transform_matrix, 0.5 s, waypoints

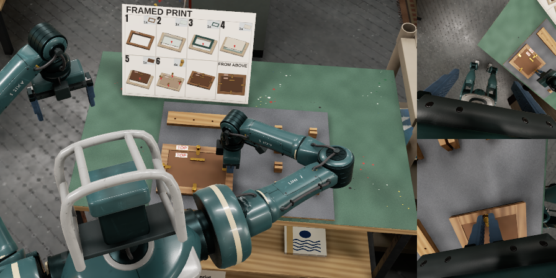R 358 -384 50, 0 0 -100, -90 44 0, 10. L 415 28 441, 0 0 -100, 0 -100 0, 110. Base. Camera -490 67 1484, 54 -24 -80, -38 -93 2
right matrix: -0.436 -0.900 0.002 0.358 -0.900 0.436 -0.003 -0.384 0.001 -0.003 -1.000 0.050; gripper: 0.010
left matrix: 1.000 0.000 0.000 0.415 0.000 -1.000 0.000 0.028 0.000 0.000 -1.000 0.441; gripper: 0.110
base: 0.000 0.000 0.000

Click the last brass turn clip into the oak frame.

right matrix: -0.437 -0.900 0.003 0.358 -0.900 0.437 -0.002 -0.384 0.001 -0.004 -1.000 0.044; gripper: 0.000
